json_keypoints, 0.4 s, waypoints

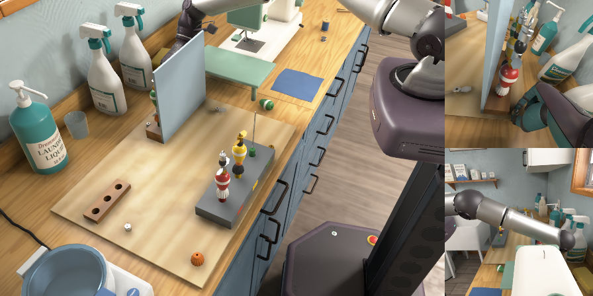R 667 -154 906, -19 13 -97, 57 82 0, 3, tips 15 33 125, 15 59 127, 6 44 75, -10 40 66, -21 39 59. Base. Camera 338 780 1608, 15 -70 -70, -98 -22 0
{"arm": {"points": [689.2, -169.6, 1023.4, 660.4, -163.8, 906.5, 673.5, -144.8, 906.5], "thumb": [14.7, 33.2, 125.0], "index": [15.5, 58.9, 126.8], "middle": [6.5, 43.6, 74.5], "ring": [-9.7, 39.9, 66.0], "little": [-21.2, 39.0, 59.4]}, "base": [0.0, 0.0, 0.000]}

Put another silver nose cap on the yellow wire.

{"arm": {"points": [689.0, -169.2, 1030.2, 661.3, -162.4, 913.2, 672.8, -145.8, 913.2], "thumb": [15.6, 40.6, 122.6], "index": [16.5, 51.4, 123.8], "middle": [6.5, 43.6, 71.5], "ring": [-9.7, 39.9, 63.0], "little": [-21.2, 39.0, 57.5]}, "base": [-0.4, 0.4, 0.000]}
